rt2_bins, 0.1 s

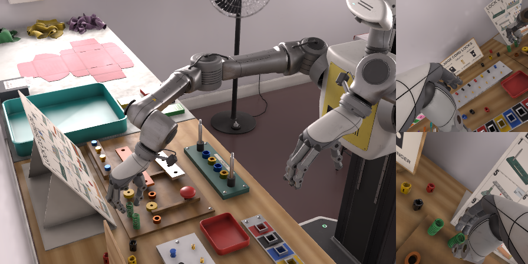R 833 -32 44, 0 0 -100, 100 0 0, 26, tips 15 29 134, 26 70 136, 7 72 135, -11 44 71. L 518 320 296, 0 0 -100, -100 0 0, 104, tips 9 10 133, 25 -112 135, 7 -113 135, -11 -113 131. Base. Camera 1088 926 882, -37 -76 -53, -90 44 0

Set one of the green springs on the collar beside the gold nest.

0 128 127 127 128 128 128 210 128 128 128 128 127 128 128 127 128 128 128 128 128 128 128 128 128 128 0 128 128 128 128 128 128 128 128 128 128 128 128 128 128 128
